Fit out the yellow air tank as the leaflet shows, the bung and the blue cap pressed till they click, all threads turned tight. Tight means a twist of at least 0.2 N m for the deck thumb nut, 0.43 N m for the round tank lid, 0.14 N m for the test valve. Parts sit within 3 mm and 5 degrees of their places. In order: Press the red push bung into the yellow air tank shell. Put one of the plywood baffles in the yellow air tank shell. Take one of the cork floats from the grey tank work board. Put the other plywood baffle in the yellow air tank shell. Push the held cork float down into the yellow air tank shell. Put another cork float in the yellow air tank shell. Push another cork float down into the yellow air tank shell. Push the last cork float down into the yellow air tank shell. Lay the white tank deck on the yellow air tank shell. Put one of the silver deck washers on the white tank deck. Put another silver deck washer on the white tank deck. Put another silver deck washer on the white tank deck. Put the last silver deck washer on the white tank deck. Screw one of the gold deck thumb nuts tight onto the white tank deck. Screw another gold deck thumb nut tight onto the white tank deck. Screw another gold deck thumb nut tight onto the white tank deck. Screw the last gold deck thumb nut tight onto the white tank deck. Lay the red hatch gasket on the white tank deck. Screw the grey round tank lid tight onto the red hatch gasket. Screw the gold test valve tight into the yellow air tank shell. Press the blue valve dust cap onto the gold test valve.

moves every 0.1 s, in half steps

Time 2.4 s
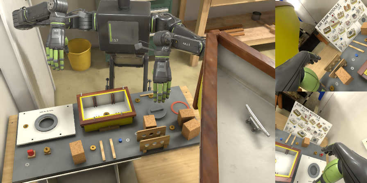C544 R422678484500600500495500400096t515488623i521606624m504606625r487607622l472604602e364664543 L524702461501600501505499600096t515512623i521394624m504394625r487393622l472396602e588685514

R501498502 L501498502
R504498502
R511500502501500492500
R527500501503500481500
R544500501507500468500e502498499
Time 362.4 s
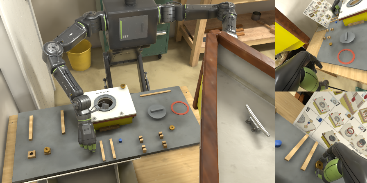C544 R450763427500600500524500403009t515530624i515564625m506544567r490540559l479540554e402688509 L593724500500600500555500584022t515479624i515427625m507457574r490460566l479461560e624677592

R500494503
R498484504m500500497l500501498
R499472506500498500500m500500497r499501498
R500462510500490500500
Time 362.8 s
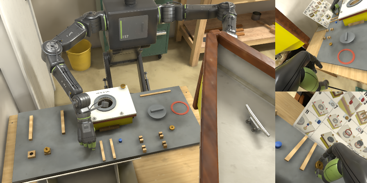C544 R450759428500600500526500403009t515530624i515564625m506544564r490541557l479540552e401687510 L593724500500600500555500584022t515479624i515427625m507457574r490460566l479461560e624677592

R501456516500476500500
R499450520500458500500m500501499r500502499l500501499
R500444522500444500500
R500442524502438499500
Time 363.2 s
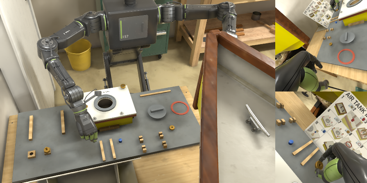C544 R451748432499600499556500417010t515530624i515564625m507545562r490543556l478541551e396685513 L593724500500600500555500584022t515479624i515427625m507457574r490460566l479461560e624677593

R501440526502434499500
R502442528500434500500
R502444530500434500500e508496494
R501448536500432500500e513490491
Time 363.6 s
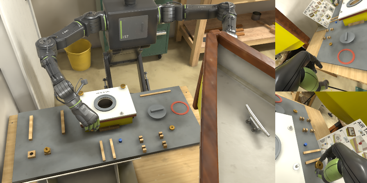C544 R451736438500600499589500454010t515530624i515564625m507545562r490543556l478542551e395685514 L593724500500600500555500584022t515479624i515427625m507457574r490460566l479461560e624677592

R504452544500432500500
R505470553503434500500
R504486558503436500500
R503498554501444502500
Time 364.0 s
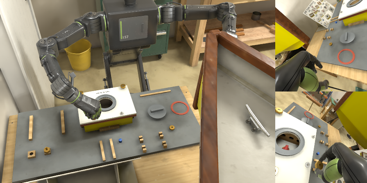C544 R452731449500600499600500500010t515530624i515564625m507545562r490543556l478542551e396684513 L593724500500600500555500584022t515479624i515427625m507457574r490460566l479461560e624677592

R503500549501452502500
R503500539503464500500
R501500533503474500500
R502498530500486500500
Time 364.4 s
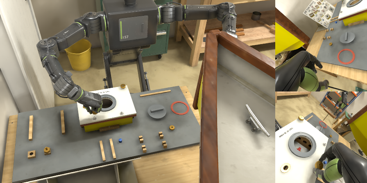C544 R453731457500600500597500525010t515530624i515564625m507545562r490543556l478542551e396686512 L593724500500600500555500584022t515479624i515427625m507457574r490460566l479461560e624677592

R501498529e484494511
R499498520
hold
hold
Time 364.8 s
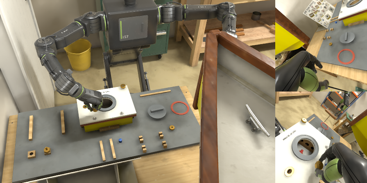C544 R453731460500600500597500525010t515530624i515564625m507545562r490543556l478542551e394685514 L593724500500600500555500584022t515479624i515427625m507457574r490460566l479461560e624677592

hold
hold
R498500490
R494504477502500499500
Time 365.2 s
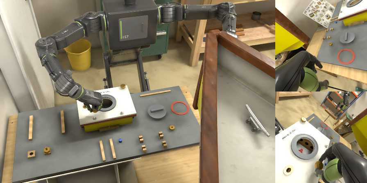C544 R452732458500600500597500525010t515530624i515564625m507545562r490543556l478542551e394685514 L593724500500600500555500584022t515479624i515427625m507457574r490460566l479461560e624677592

R493506473
R496506476
R497508485
R498508494
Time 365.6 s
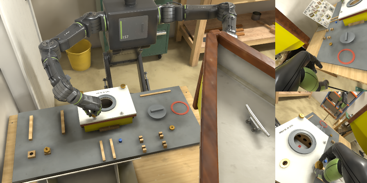C544 R452734453500600501597499525010t515530624i515564625m507545562r490543556l478542551e399686511 L593724500500600500555500584022t515479624i515427625m507457574r490460566l479461560e624677592

R497506500
R498504501
R500504503
R500504503
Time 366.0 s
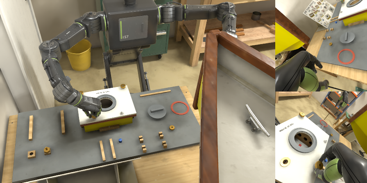C544 R452735453500600501597500525010t515530624i515564625m507545562r490543556l478542551e399687511 L593724500500600500554500584022t515479624i515427625m507457574r490460566l479461560e624677593

R500504503
R498504501
hold
hold
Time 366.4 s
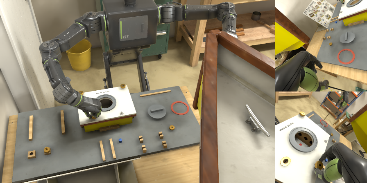C544 R451736453500600501597500525010t515530624i515564625m507545562r490543556l478542551e399687511 L593724500500600500554500584022t515479624i515427625m507457574r490460566l479461560e624677592

hold
R500502503t502516496i503484495
R500506503500504500500t501515496i502485495
R500504503500528500500t501514496i502486496
R498500501500554500500e455494529
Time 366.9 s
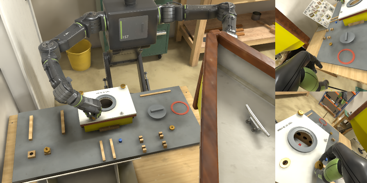C544 R452737453500600501599500517010t514530624i515564625m507545562r490543556l478542551e397688512 L593724500500600500555500584022t515479624i515427625m507457574r490460566l479461560e624677592

R498500501500578500500i502487496
R498500501500594500500t502513496e441478551
R497500502499590498500
R498500504499580498500i502487496
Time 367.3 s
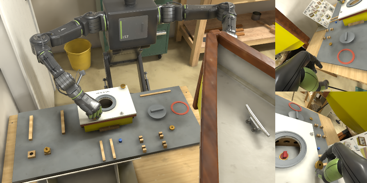C544 R451737453500600500590500456010t514530624i515564625m507545562r490543556l478542551e385684522 L593724501500600500555500584022t515479624i515427625m507457574r490460566l479461560e624677592

R500500503500574500500
R498500501500572500500e492478510
R498500501500572500500
R500498503500574500500e508478494
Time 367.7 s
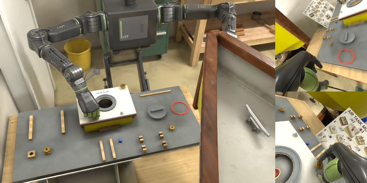C544 R452737453500600500554500416010t514530624i515564625m507545562r490543556l478542551e383680524 L593724500500600500555500584022t515479624i515427625m507457574r490460566l479461560e624677592

R500500503500578500500
R500500503500586500500
R500500503500592500500t504512497e547484460
R500500503500602500500
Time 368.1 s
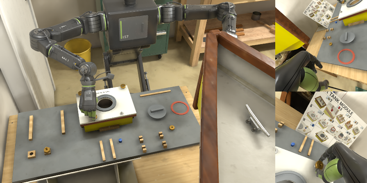C544 R452737453501600500495500400010t514530624i515564625m507545562r490543556l478542551e388676519 L593724500500600500555500584022t515479624i515427625m507457574r490460566l479461560e624677592

R500500503501610502500
R501500502503614500500e591492442
R501500502503612500500
R501500502501612502500e593506455
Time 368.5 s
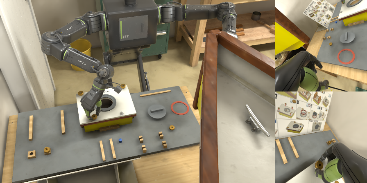C544 R452737453501600499423500436010t515529624i515564625m507545562r490543556l478542551e406675508 L593724500500600500555500584022t515479624i515427625m507457574r490460566l479461560e624677592

R501500504501614502500e599492463
R501500504503614500500e600480472
R501500502503610500500e594484481
R501500502502592499500e574494487
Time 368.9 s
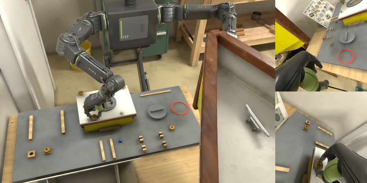C544 R452737453499600500401499515010t515529624i515564625m507545562r490543556l478542551e426672502 L593724500500600500555500584022t515479624i515427625m507457574r490460566l479461560e624677592

R501498502500566500500
R501498502500536500500
hold
hold
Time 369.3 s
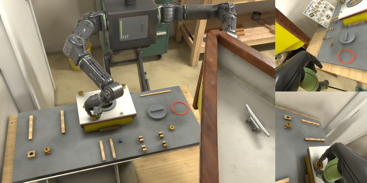C544 R452737453499600500411499545010t515530624i515564625m507545562r490543556l478542551e432673501 L593724500500600500555500584022t515479624i515427625m507457574r490460566l479461560e624677592

R500500503499496498500t502512497i502488497
R498500504500478497500t501506499i501494499
R495500503502456499500t500499500i499500500e479480508
R494500502500430500500t499497500i500502500
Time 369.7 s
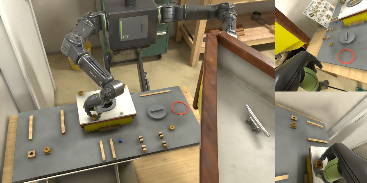C544 R452737453500600500404500530011t516529624i515565626m507545562r490543556l478542551e429671502 L593724500500600500554500584022t515479624i515427625m507457574r490460566l479461560e624677593

R494500502500410500500t498496500i500504500
R496498501500400500500t499497500e436472523
R496498501500394500500t500497500m500499502r500499501l500499501
R497498500499392498500i500501500m500499505r500498504l500499503e422478535
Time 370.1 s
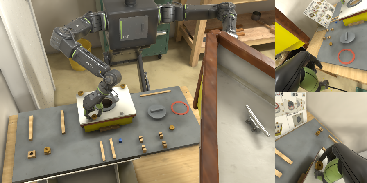C544 R451738453500600500409500458017t515525624i515569626m507545563r490543556l478541551e415665506 L593724500500600500555500584022t515479624i515427625m507457574r490460566l479461560e624677593

R498498501500392497500i500501500m500500506l501497504e410504538
R498498501500392500500m500500506r500499507l501499505
R497498500500394500500r500499505
R497498500499396498500r500499504l501499503
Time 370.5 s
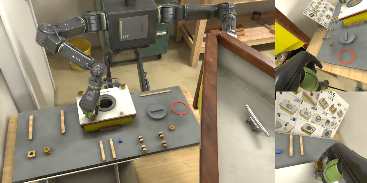C544 R451738453499600501468501405018t515524624i515570626m507544570r490541563l479539556e397668515 L593724500500600500555500584022t515479624i515427625m507457574r490460566l479461560e624677592

R497496500499396498500m500500502r500500502l500500502
R497498500499410498500m500500502r500500502l500500502e455520534
R499498498500424497500m500500502
R499498498500428497500m500500502l500500501
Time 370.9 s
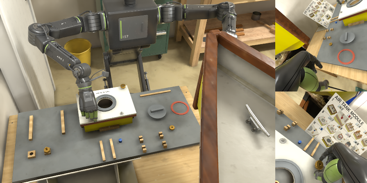C544 R451738453499600501536501407018t515524624i515570626m507544572r490540566l479539559e385672523 L593724500500600500555500584022t515479624i515427625m507457574r490460566l479461560e624677592

R499498498499430498500
R499496498499432498500m500500502
R500496500500430500500e504546488
R500498500500424500500e511562480
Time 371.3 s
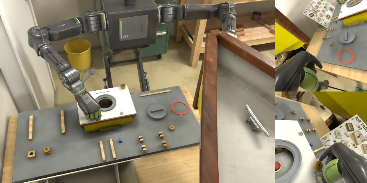C544 R452737452500600500578501437018t515524624i515570626m507543574r490540566l478539559e384678523 L593724500500600500555500584022t515479624i515427625m507457574r490460566l479461560e624677592

R500500503500418500500e524560471
R501498502499412498500e542548459
R501500502500404500500
R502498503500408500500t500505500i500494500
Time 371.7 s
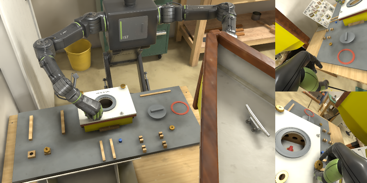C544 R452738452500600501600500498018t515524624i515570626m507543575r490540566l478539559e393689515 L593724500500600500554500584022t515479624i515427625m507457574r490460566l479461560e624678592

R502496503499426498500
R500498503500448500500t500505500i500494500
R500498503500470503500t500499500i501493500
R500498503500496503500t500501499i501497499
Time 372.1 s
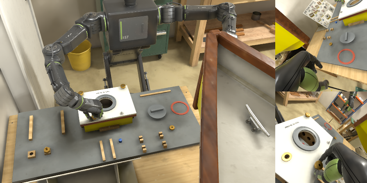C544 R452738453501600501593499538012t515527625i515564626m507544575r490540566l478539559e403690508 L593724500500600500555500584022t515479624i515427625m507457574r490460566l479461560e624678592

R498498501498526501500t500507498i501494498m500500499r500500499
R496498501498556501500t501513497i501490497m500500497r500500497l501501498e447492529
R496498501500586500500t501515496i501488496
R497498502500600500500t503513497m500500497r500500497l501501497
